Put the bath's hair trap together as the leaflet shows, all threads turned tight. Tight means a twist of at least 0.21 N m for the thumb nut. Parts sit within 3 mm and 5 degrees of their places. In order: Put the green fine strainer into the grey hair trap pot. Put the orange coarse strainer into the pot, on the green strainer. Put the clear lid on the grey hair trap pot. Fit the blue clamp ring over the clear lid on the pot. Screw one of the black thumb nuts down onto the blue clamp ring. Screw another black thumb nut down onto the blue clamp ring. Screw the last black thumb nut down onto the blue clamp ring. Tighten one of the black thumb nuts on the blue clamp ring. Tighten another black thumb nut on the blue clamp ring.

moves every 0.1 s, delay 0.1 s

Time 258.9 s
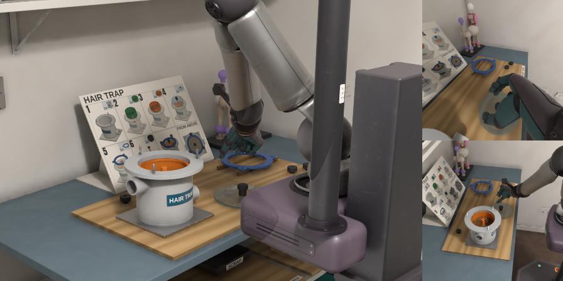C517 R514634655454578542566499575047t515516624i523578625m507578625r490541566l478539560e501527564

R518542506507510509500e455552543
R512531503505506506500e469540530
R507518501
R504509500501501501500
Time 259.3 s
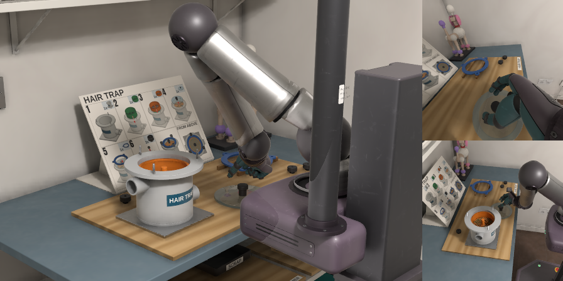C517 R519647657452570553574500567047t515516624i523578625m507578625r490541566l478539560e489542576

hold
R501500500
hold
hold
R503504500
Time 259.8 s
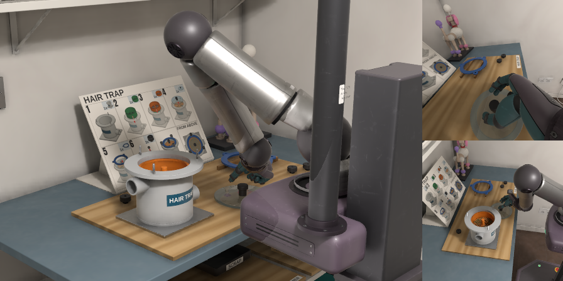C517 R520648657452570553574500567047t515516624i523578625m507578625r490541566l478539560e488542577

R505510501
R507519501
R507524501
R505522500
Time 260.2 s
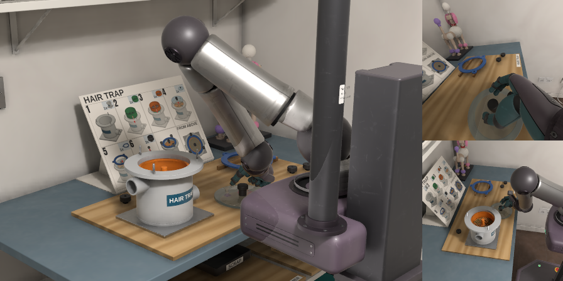C517 R521653658452570553574500567047t515516624i523578625m507578625r490541566l478539560e485548581

R504516500
R502509499
hold
hold
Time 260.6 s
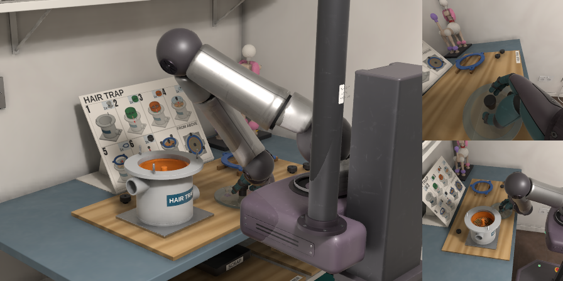C517 R522657657452570553574500567047t515516624i523578625m507578625r490541566l478539560e483552584

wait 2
Rt500505500i500496500m499495500
hold
Rt500505500m500495500
Rt500504500i500497500m500495500
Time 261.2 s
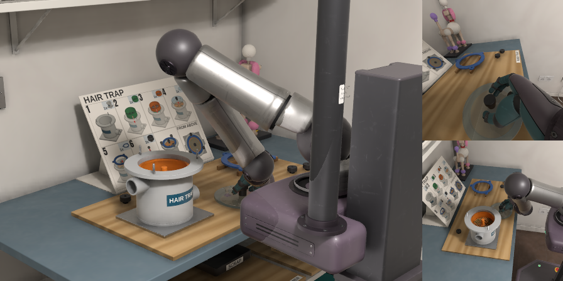C517 R522657657452570553574500567039t515520624i523574625m506573625r490541566l478539560e483553584

Rt500503500i500497500m500495500
Rt500503500i500497500m500495500
Rt500503500i500497500m500495500
Rt500503500i500497500m500495500
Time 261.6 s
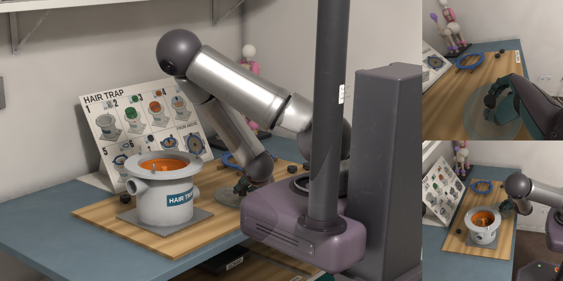C517 R522657657452570553574500567031t515524624i523571625m506567625r490541566l478539560e483553584

Rt500504500i500497500m500495500
Rt500504500i500497500m500495500
Rt500501500i500497500m500500499
Rt500499500i500499500m500501499
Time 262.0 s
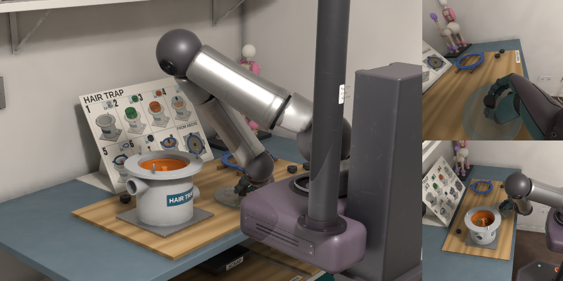C517 R522657657452570553574500567025t515526624i523567625m506564625r490541566l478539560e483553584

Rt500505499m500497499
Rt501510498i500498500m500494499r500500497l501500498
Rt501507499i500499500m500495500
Rt501507498i500498499m500496498r500500497l501500497
R502497500t500508498m500495498r500500497l501500497
R502493500t500509498i500497499m500494498
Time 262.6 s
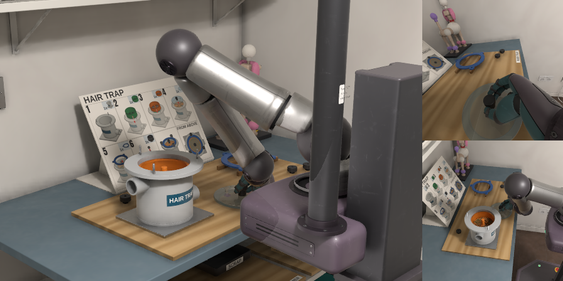C517 R522657657452570553574500567023t515527624i524567625m506563625r490540563l479539557e483553584

R501483500r500500497l500500498e507483490
R499470499t501510498i499496500r500500497l500500498
R497456497t502511497m499493497l500500498
R494444496500499500500t502512497i499495499m499492497r499501497l500501498
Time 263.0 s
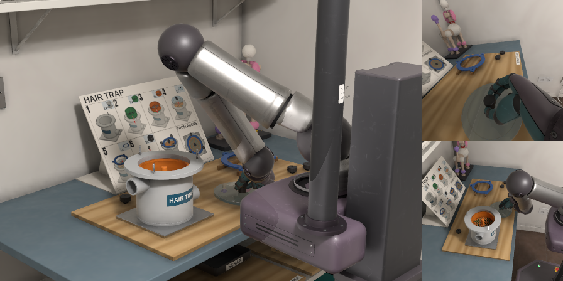C517 R521652657452570553574500567022t515528624i523567625m507563626r491540559l479539554e487544579

R493436495l500501498e549437444
R491432494
R491431493500499500500r500501499l500501499
R490432492500499501500
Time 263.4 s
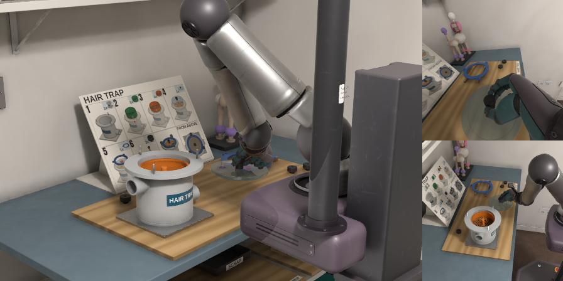C517 R519632656452570553574499568022t515528624i523567625m506562626r490541557l479540552e504525560

R489436492500498501500
R485441490r500502499l500501499
R476450486
R465463480501499501500
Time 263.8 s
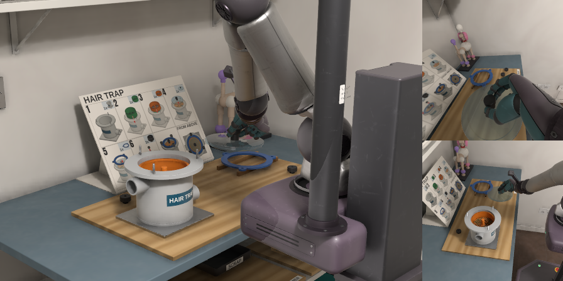C517 R515612653451570552573500569022t515528624i523567625m506562626r490543556l478542551e515522536

R453476474501498501500
R446487470
R442494467e487558442
R440498466500499500500e490558449
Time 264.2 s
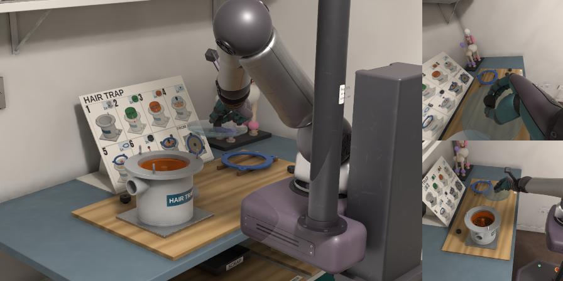C517 R500604645450570551572500570022t515528624i523567625m506562626r490543556l478542551e510539515

R441500466500498500500e495554457
R442502467e496551465
R448507471
R458516476500498500500
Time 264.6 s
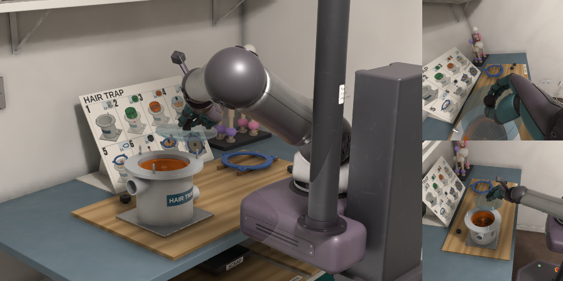C517 R481605634449569551571500571022t515528624i523567625m506562626r490543556l478542551e509556502

R472522483
R485524491
R494519496
hold
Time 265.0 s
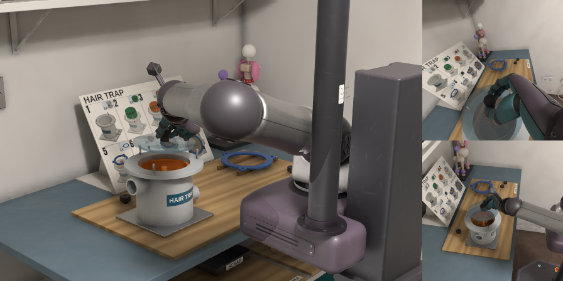C517 R471611629449570550570499572022t515528624i523567625m506562626r490543556l478542551e507563499

hold
hold
hold
R502500500501500500500
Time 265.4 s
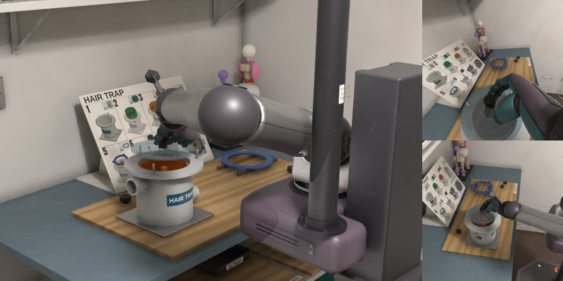C517 R471614629449570550570500572022t515528624i523567625m506562626r490543556l478542551e507564499

R502501500502500499500
R502504500503500498500
R501506500504500497500
R501511500504500497500
